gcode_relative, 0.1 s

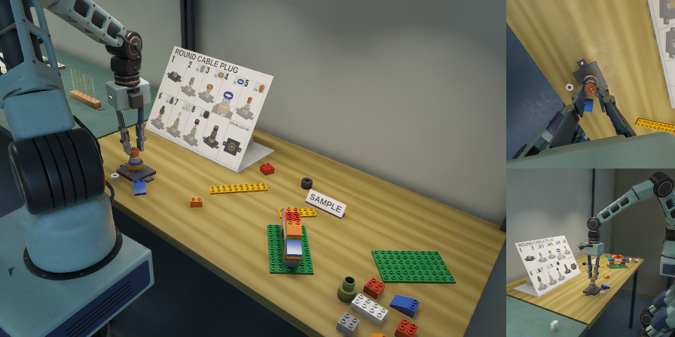R 437 317 94, 0 0 -100, 96 -29 0, 25. Base. Camera -255 -509 661, 73 45 -52, 56 -83 6

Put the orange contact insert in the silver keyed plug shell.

G91 G1 X-0.5 Y0.7 Z-1.7 A0.0 B0.0 C0.0 S19.9
